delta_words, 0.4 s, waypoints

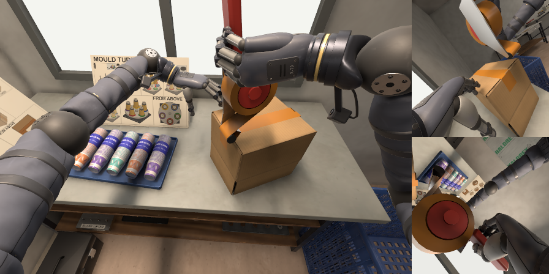R 54 142 360, -36 -1 93, -89 30 -34, 16, tips 16 33 124, 22 65 126, 3 62 125, -13 60 121, -28 58 109. L 5 384 502, 42 90 -15, -89 43 12, 92, tips 15 10 124, 21 -104 125, 4 -89 127, -12 -105 122, -28 -102 103. Base. Head 4 46. Camera 1391, 0 72 70, 100 0 0

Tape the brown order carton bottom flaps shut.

R right 91 down 3 away 37 tipnear 4 cw 1 tipleft 9 close 15t491525489i499483494m501489495r500497499l500500500 L up 1 tipaway 0 open 4t500500500i500500500m500484498r500500500l500499500
